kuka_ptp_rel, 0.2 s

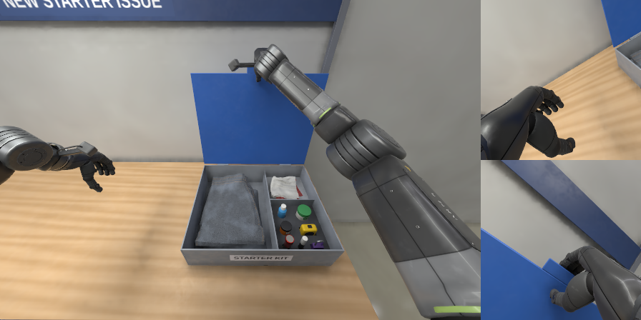R joints 96 6 -63 45 18 -48 50, 784 -65 577, 73 -1 -68, 68 0 73, 29, tips 15 25 124, 21 69 125, 4 68 125, -12 74 122, -28 77 109. L joints 64 84 -53 109 70 -70 36, 449 445 325, 1 -1 -100, -99 -17 -1, 59, tips 15 -10 124, 21 -84 125, 4 -84 126, -12 -85 122, -28 -87 109. Torso joints 394. Base. Head 0 38. Camera 79 3 699, 79 0 -62, 0 -100 0

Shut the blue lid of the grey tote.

R: PTP_REL {A1 -0.29, A2 2.01, A3 0.56, A4 5.80, A5 1.17, A6 -4.84, A7 -0.37}
R: GRIP(27.5)
R: SET_index({index_x 0.0, index_y 1.4, index_z 0.0})
R: SET_middle({middle_x 0.0, middle_y 1.0, middle_z 0.0})
R: SET_ring({ring_x 0.0, ring_y -3.7, ring_z 0.1})
R: SET_little({little_x 0.0, little_y 2.2, little_z -0.4})
L: GRIP(59.6)
